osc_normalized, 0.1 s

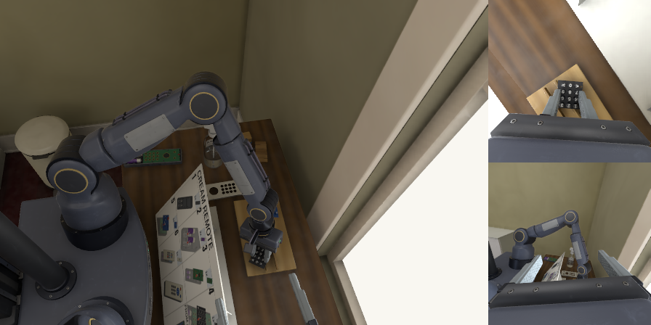R 378 -193 486, -5 99 -10, 97 7 22, 110. L 484 13 39, 1 -26 -97, -75 64 -18, 35. Base. Camera 284 -318 1069, 18 53 -83, 97 -22 7

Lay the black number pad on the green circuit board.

[0.000, 0.000, 0.000, 0.000, 0.000, 0.000, -1.00, -0.008, 0.019, 0.115, 0.003, 0.003, -0.014, 0.37, 0.000, 0.000, 0.000]
